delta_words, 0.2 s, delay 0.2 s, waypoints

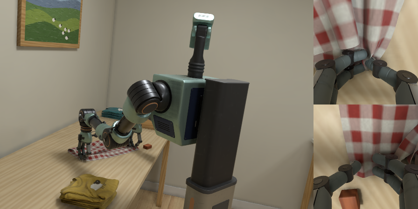R -69 621 1745, -1 100 0, -77 -1 64, 17, tips 0 -16 144, 12 18 146, -12 18 146. L -318 632 1497, 0 100 0, 71 0 -70, 0, tips 0 7 143, 12 -6 144, -12 -7 144. Base. Camera 646, 2 19 98, 99 -12 0

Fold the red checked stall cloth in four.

R left 2 down 6 away 2 tipaway 0 open 9t500493501i500504501m500504501 L down 4 tipaway 0 open 1t500481489i500514494m500514494 B500500500
